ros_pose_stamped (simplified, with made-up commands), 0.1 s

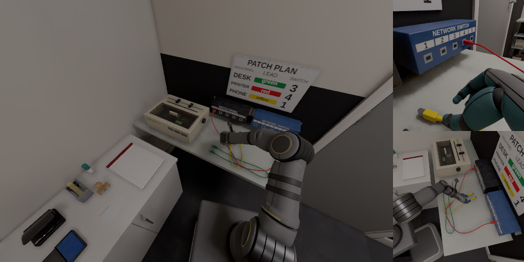R 600 8 49, 72 -1 -70, -2 -100 -1, 11, tips 13 23 104, 13 56 105, 5 37 62. Base. Camera 17 176 694, 65 14 -75, 21 -98 0
pose: {position: {x: 0.6001, y: 0.0083, z: 0.0487}, orientation: {x: -0.921, y: 0.011, z: -0.390, w: 0.001}}
gripper: {position: 0.0111}
thumb: {thumb_x: 0.0125, thumb_y: 0.0227, thumb_z: 0.1044}
index: {index_x: 0.0128, index_y: 0.0557, index_z: 0.1050}
middle: {middle_x: 0.0052, middle_y: 0.0369, middle_z: 0.0623}
base: {forward: 0.0000, left: 0.0000, turn_left: 0.000}

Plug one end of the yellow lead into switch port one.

pose: {position: {x: 0.5996, y: 0.0069, z: 0.0462}, orientation: {x: -0.922, y: 0.009, z: -0.388, w: -0.004}}
gripper: {position: 0.0112}
thumb: {thumb_x: 0.0124, thumb_y: 0.0226, thumb_z: 0.1043}
index: {index_x: 0.0121, index_y: 0.0565, index_z: 0.1050}
middle: {middle_x: 0.0050, middle_y: 0.0368, middle_z: 0.0628}
base: {forward: 0.0000, left: -0.0001, turn_left: 0.000}
